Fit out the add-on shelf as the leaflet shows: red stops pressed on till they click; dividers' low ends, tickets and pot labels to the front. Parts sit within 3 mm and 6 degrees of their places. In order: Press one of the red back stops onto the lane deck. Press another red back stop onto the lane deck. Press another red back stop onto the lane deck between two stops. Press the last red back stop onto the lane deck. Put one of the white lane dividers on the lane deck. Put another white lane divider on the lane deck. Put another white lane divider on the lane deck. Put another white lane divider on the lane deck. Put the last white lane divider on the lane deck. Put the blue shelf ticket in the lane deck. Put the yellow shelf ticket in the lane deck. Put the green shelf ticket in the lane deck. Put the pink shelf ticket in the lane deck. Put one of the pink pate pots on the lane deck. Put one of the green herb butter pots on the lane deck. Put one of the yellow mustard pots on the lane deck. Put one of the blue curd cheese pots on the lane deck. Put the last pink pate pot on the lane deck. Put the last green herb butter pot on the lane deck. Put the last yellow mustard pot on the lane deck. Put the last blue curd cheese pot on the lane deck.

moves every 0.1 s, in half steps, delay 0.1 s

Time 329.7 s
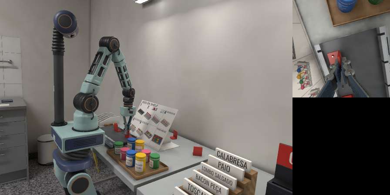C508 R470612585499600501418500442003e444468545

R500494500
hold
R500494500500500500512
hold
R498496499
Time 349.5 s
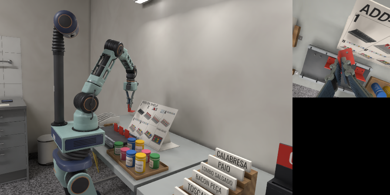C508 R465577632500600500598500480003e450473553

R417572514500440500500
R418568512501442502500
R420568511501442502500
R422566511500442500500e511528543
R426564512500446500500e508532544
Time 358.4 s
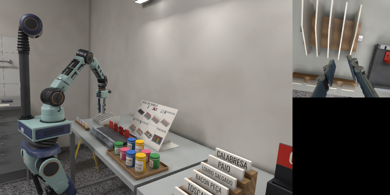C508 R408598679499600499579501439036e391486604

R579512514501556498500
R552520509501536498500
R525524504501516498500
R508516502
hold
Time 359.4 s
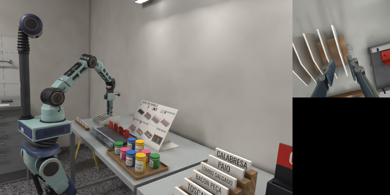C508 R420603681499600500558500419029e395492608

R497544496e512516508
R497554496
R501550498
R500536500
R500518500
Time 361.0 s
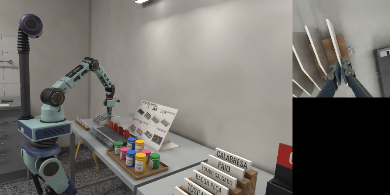C508 R420616680499600500557500418003e398497611

R501468498
R503438495
R506418485
R513414466
R523422447
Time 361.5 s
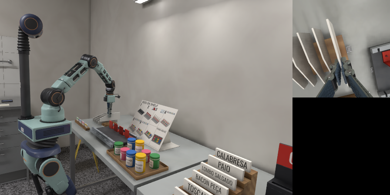C508 R421601678499600500557501418003e395488603

R531442426
R536464413
R540482406
R541490404498500499500
R540494406
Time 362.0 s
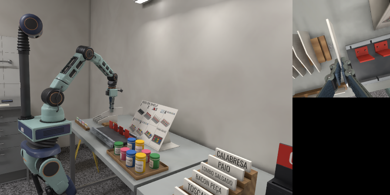C508 R431590655499600501557501418003e394476586

R540494406
R541494404
R542494402
R542494402
R539494403
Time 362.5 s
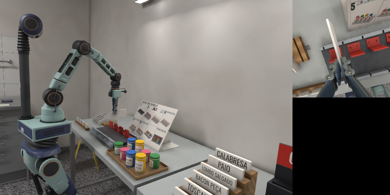C508 R442589629499600500557501418003e392471573

R539494403
R541494404
R542494402498498499500
R540494406
R540494406
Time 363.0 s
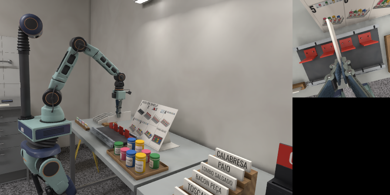C508 R453587602500600500558501419003e391468563

R540496406
R539502407
R536510413e520506470
R530528428
R523546442
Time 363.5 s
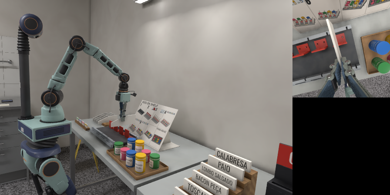C508 R464588577500600500558500419003e396469555

R514556464
R507558481
R504550493
R501536498
R498518499
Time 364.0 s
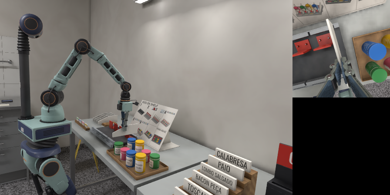C508 R467602570500600500558500419003e404474555

hold
hold
hold
R501508503
R503516504499500502500
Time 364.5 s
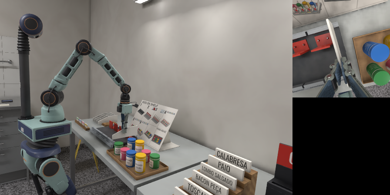C508 R466605570500600500558500419003e405474555

R502522501
R500522500
R500522500
R500518500
R500510500
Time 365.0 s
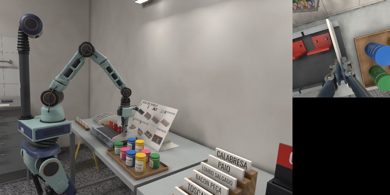C508 R467610570499600499558500419003e409477556

hold
hold
R500502500500500500512
hold
hold
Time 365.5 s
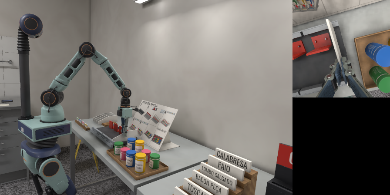C508 R467611570499600499558500419012e409477556

hold
R500496500
R500484500
R501468503
R499442506
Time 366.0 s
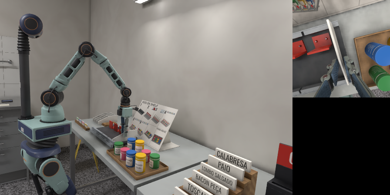C508 R467607571499600499558500419018e407475556

R494422517
R480432544
R468454571500500500518
R460482590
R458500593
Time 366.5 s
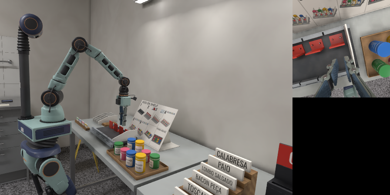C508 R460593585500600500558500419027e396470559

R459508596
R459510596
R457510597
R458510595
R458508598
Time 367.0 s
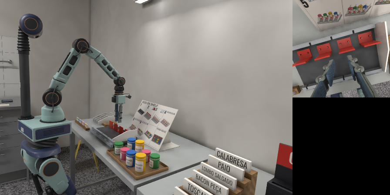C508 R449595611500600499558499419036e395471569

R457508597
R458508593
R458510595
R459510596
R457510597
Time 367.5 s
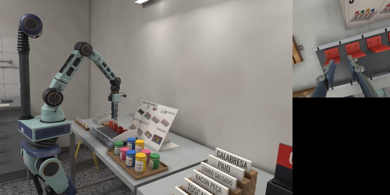C508 R437598637500600499558499419036e395475582

R458508595
R458508595e505526547
R459510596
R458510595
R458508593
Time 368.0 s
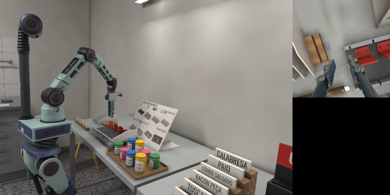C508 R425600664500600498558499419036e395483597

R458508593
R460510590
R463508584
R473506560
R482504538
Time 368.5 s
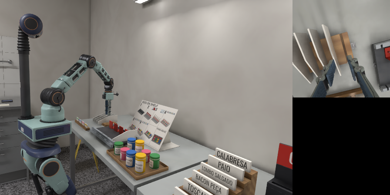C508 R415602686500600498558499419036e392494612

R493502519
hold
R500498500502500501500
R501498498
R501502498502500501482
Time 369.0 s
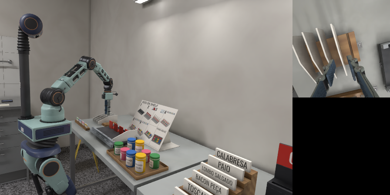C508 R414602689499600499558500419036e392495613

R500514500
R500528500
R500544500
R500552500
R500546500500502500500
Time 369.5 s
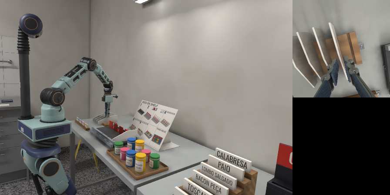C508 R414611689499600500558500419018e393499615

R501536498
R500518500
hold
hold
R501500498500500500482
hold
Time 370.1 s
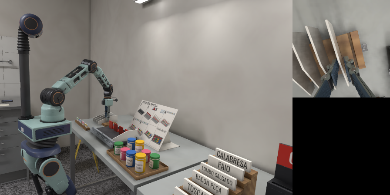C508 R414616689499600500557500418018e394501616

hold
hold
hold
hold
hold
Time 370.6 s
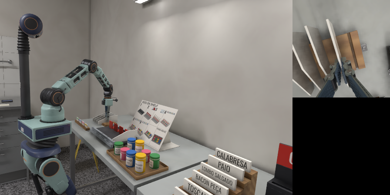C508 R414616688499600500558500418004e394501616

hold
R500484500
R500466500
R503438495
R507418486
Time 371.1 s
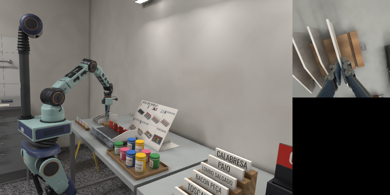C508 R414611688499600500557500418003e393497614

R514412464
R522422444
R530444425
R534464412
R536482404
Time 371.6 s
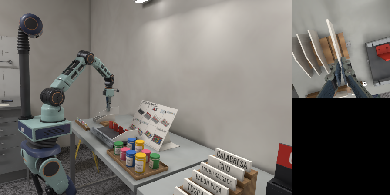C508 R420591674499600500557501418003e392482598

R539490403
R539494403
R536494404
R537494402498500499500
R540494401
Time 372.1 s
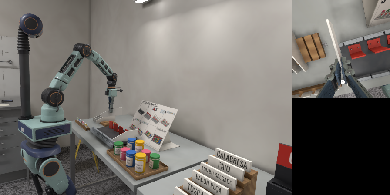C508 R430589647499600500557501418003e391473582

R539494403
R539494403
R539494403
R540494401498498499500
R537494402
